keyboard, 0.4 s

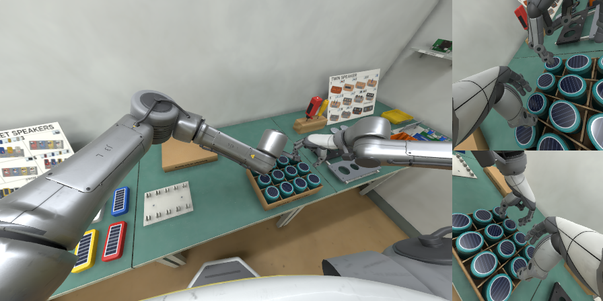R 330 493 397, 0 100 0, -67 0 74, 68, tips 12 9 134, 26 93 136, 7 93 136, -11 43 71. L 198 538 429, 0 100 0, -36 0 -93, 54, tips 13 -15 134, 27 -86 135, 7 -86 135, -11 -46 60. Base. Camera 649, 0 74 67, 100 0 0

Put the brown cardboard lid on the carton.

R> a60 r3 w35 k2 e5 j2 L> a83 r16 w15 k2 q6 l3 z14 thumb -1 5 0 index -1 -5 0 middle 0 -5 0 ring 0 2 8
